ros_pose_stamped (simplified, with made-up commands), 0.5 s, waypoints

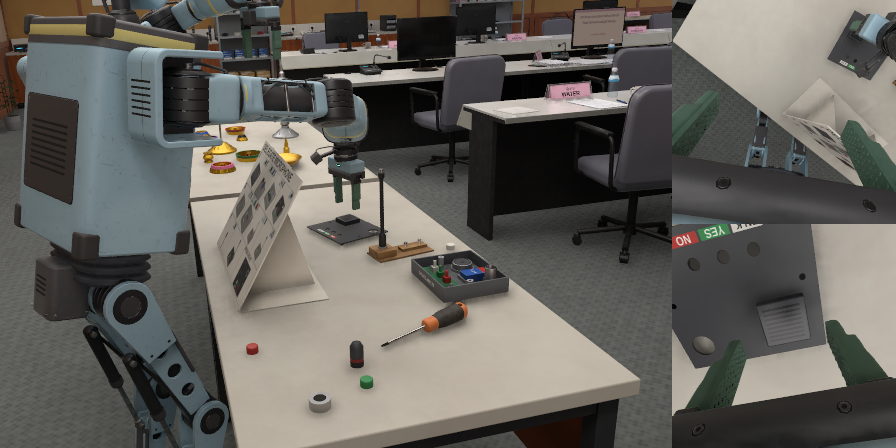R 574 -117 69, 0 0 -100, 20 98 0, 72. L 481 90 465, 0 0 -100, 0 -100 0, 110. Base. Camera -655 -1349 608, 65 68 -33, 71 -70 -4
right_pose: {position: {x: 0.5740, y: -0.1174, z: 0.0695}, orientation: {x: 0.099, y: 0.995, z: 0.001, w: 0.001}}
right_gripper: {position: 0.0722}
left_pose: {position: {x: 0.4813, y: 0.0904, z: 0.4646}, orientation: {x: -1.000, y: -0.001, z: 0.000, w: 0.000}}
left_gripper: {position: 0.1100}
base: {forward: 0.0000, left: 0.0000, turn_left: 0.000}

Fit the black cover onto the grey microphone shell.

right_pose: {position: {x: 0.5720, y: -0.1168, z: 0.0246}, orientation: {x: 0.099, y: 0.995, z: 0.001, w: 0.001}}
left_pose: {position: {x: 0.4815, y: 0.0905, z: 0.4640}, orientation: {x: -1.000, y: -0.001, z: 0.000, w: 0.000}}
